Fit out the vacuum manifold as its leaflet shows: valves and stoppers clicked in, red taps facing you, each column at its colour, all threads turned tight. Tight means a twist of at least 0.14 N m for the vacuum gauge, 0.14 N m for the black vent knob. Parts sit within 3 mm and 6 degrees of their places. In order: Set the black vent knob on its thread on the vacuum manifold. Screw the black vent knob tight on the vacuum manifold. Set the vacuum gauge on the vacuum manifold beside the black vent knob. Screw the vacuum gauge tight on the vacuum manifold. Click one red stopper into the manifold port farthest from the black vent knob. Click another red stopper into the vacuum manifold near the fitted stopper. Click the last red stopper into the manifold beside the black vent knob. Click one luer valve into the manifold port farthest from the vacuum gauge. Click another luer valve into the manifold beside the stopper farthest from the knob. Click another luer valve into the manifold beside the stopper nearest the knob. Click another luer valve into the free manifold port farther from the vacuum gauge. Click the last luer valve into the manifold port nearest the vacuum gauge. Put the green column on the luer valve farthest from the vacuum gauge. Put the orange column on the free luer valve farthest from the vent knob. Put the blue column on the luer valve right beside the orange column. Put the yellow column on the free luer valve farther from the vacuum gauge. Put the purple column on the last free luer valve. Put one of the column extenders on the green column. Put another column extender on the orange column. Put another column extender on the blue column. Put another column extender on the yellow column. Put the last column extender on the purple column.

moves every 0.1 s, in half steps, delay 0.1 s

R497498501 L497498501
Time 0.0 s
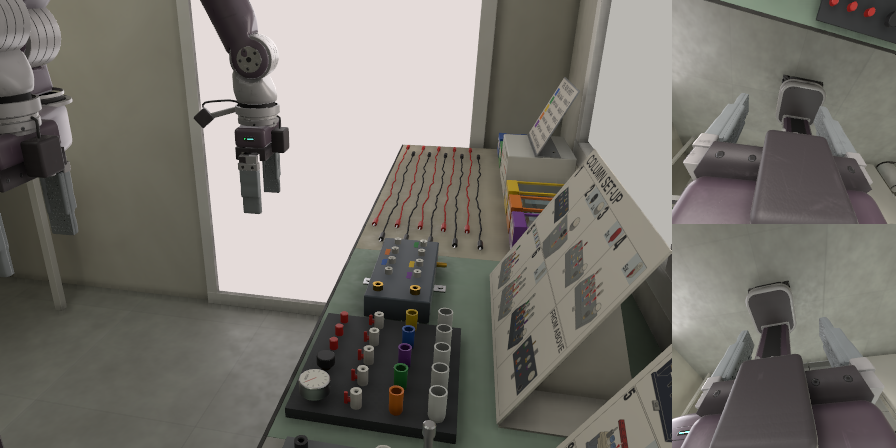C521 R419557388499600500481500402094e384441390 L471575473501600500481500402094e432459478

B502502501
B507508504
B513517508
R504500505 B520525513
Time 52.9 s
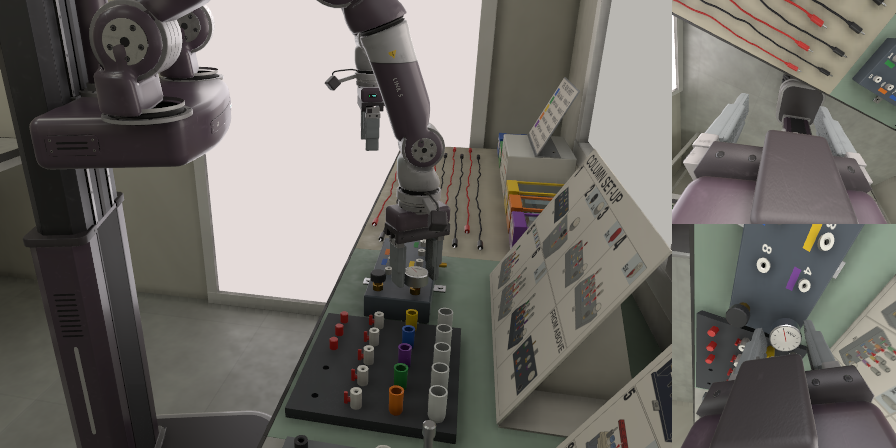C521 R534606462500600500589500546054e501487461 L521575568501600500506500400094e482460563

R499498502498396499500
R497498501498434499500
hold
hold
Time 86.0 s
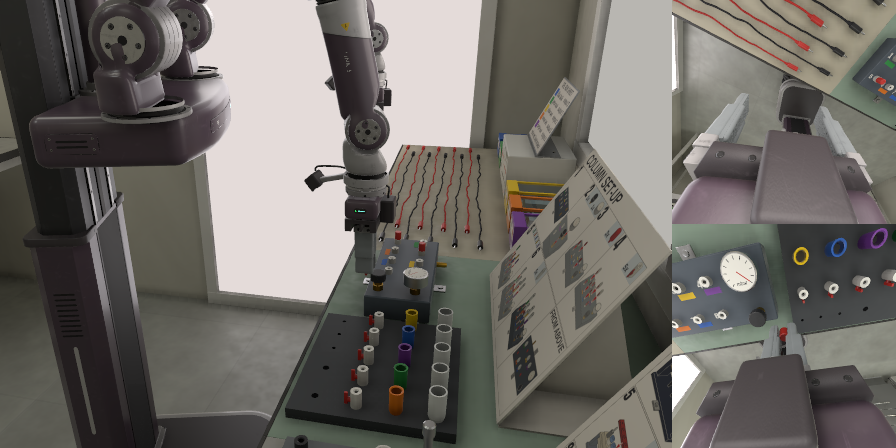C521 R515597461500600499478499403011e490476463 L521575568501600500506500400094e483459563

R543512590
R534524571
R522530549
R510520524
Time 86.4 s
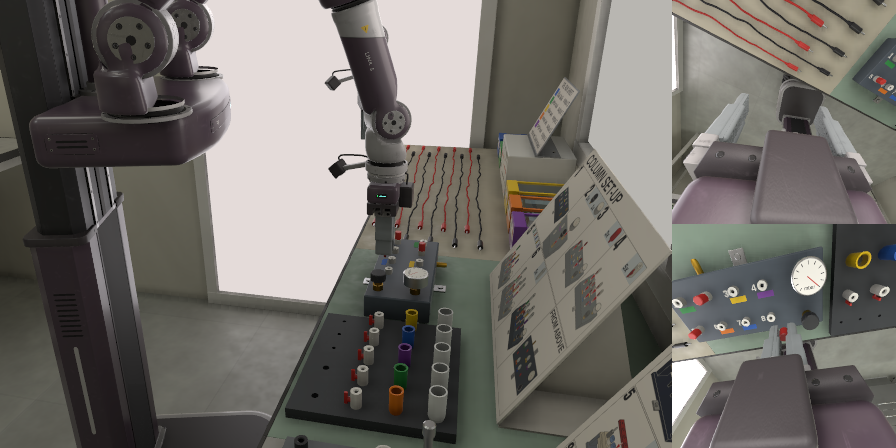C521 R523600478500600499478499403011e493482473 L522575568501600500506500400094e483459563

R502508508
hold
R498498499
hold
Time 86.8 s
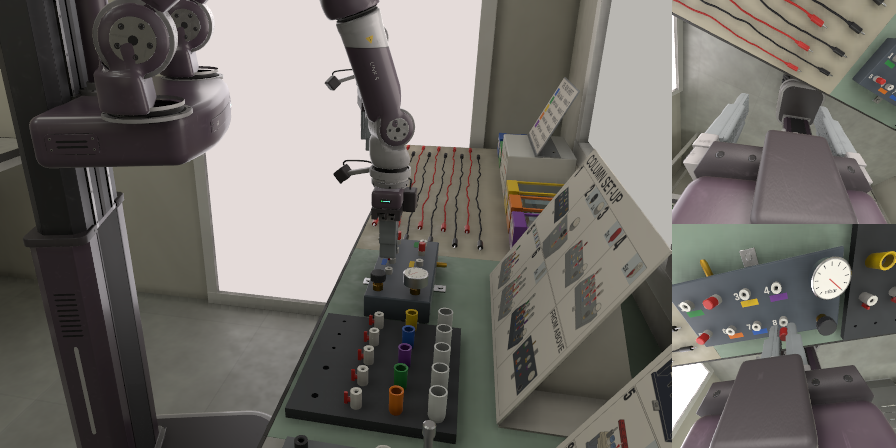C521 R524602480500600499478500403011e493483474 L521575568501600500506500400094e483459563

hold
R497510501
R497522501502500501500
R497524501
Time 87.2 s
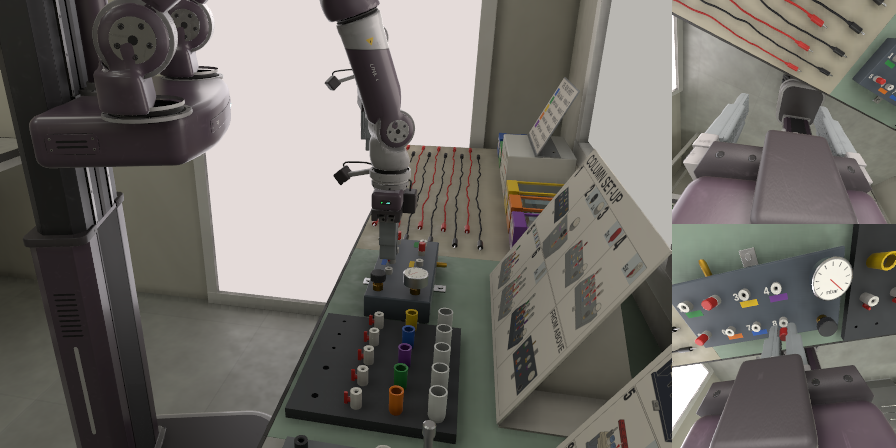C521 R524604480500600499478499403011e494484474 L521575568501600500506500400094e483459563

R498520499
R498520499
R498520499
R496522499
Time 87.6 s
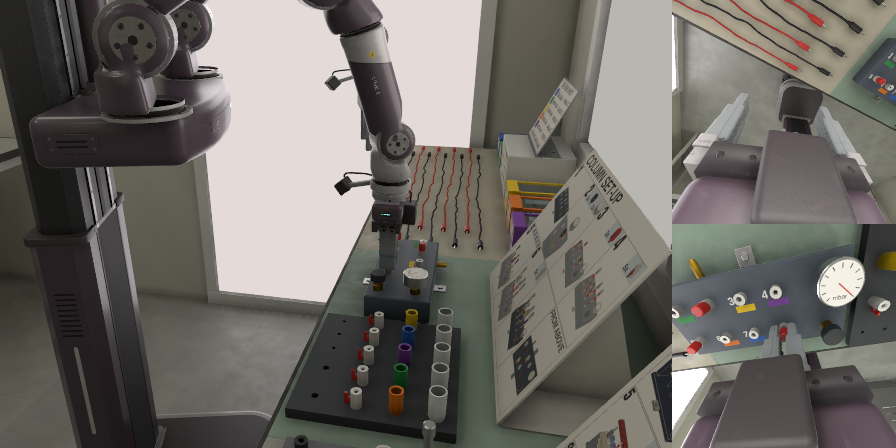C521 R524609480500600500478500403011e496489474 L521575568501600500506500400094e483459563

R497524498
R497526498
R497524498
R497510498
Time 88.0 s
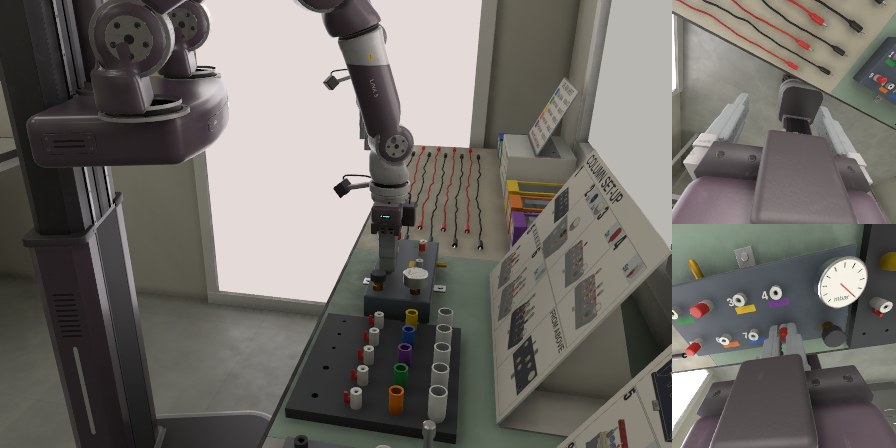C521 R524609480500600500478500403011e496490474 L521575568501600500506500400094e483460563

R497496498
R497492498
hold
hold
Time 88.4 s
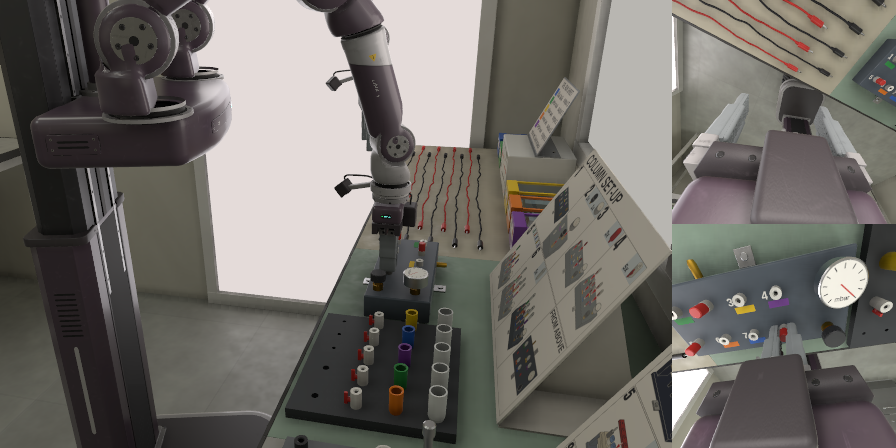C521 R524609480499600500478500403011e495489474 L522575568500600500506500400094e483460563

hold
R497492498500500500518
hold
hold
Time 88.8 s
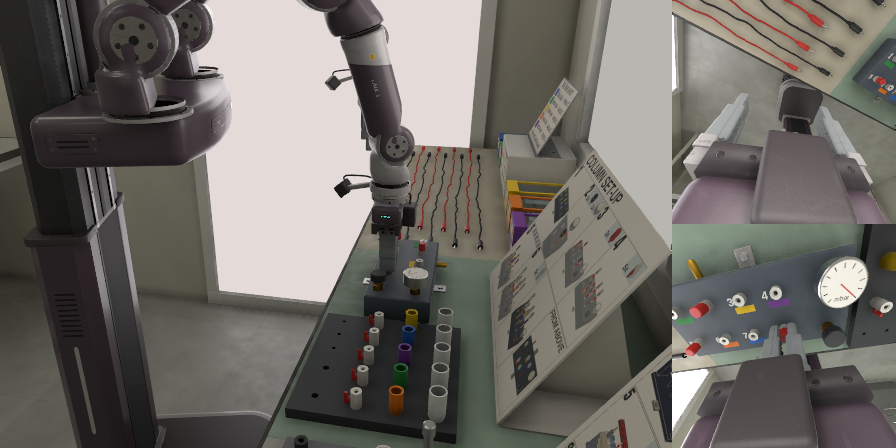C521 R524609480500600500478500403026e495489474 L522575568501600500506500400094e483459563

hold
hold
hold
hold
